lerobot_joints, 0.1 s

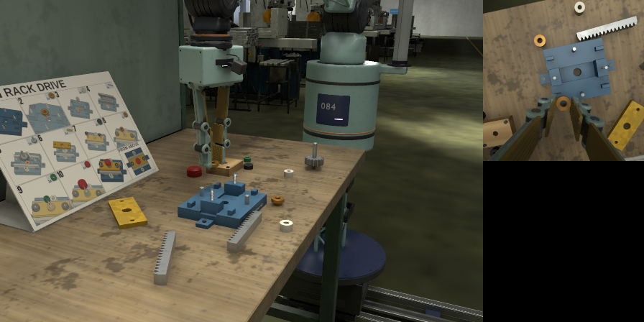R joints 5 58 75 0 47 -75, 973 -78 108, 0 0 -100, 94 -33 0, 29. Torso joints 236. Base. Camera 1848 388 401, -87 -39 -30, -41 91 1
{"j1.pos": 4.7, "j2.pos": 57.6, "j3.pos": 75.4, "j4.pos": -0.2, "j5.pos": 47.1, "j6.pos": -75.4, "grip.pos": 16, "t1.pos": 235.5, "forward.pos": 0.0, "left.pos": 0.0, "turn_left.pos": 0.0}

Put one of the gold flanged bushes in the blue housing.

{"j1.pos": 2.1, "j2.pos": 60.8, "j3.pos": 68.6, "j4.pos": -0.2, "j5.pos": 50.6, "j6.pos": -86.9, "grip.pos": 11, "t1.pos": 235.3, "forward.pos": -0.1, "left.pos": 0.1, "turn_left.pos": 0.0}
